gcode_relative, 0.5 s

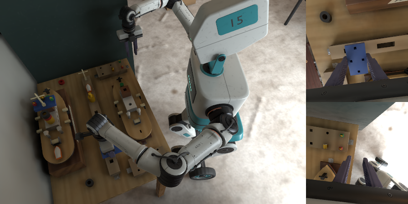R 436 -308 138, 0 0 -100, -93 -36 0, 35. L 528 255 89, -1 -1 -100, 35 -94 0, 53. Base. Camera 346 599 1011, -2 -54 -84, -100 4 0

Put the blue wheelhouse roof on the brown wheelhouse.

T2 G91 G1 X-11.5 Y-109.7 Z37.3 A0.0 B0.0 C0.0 S43.3
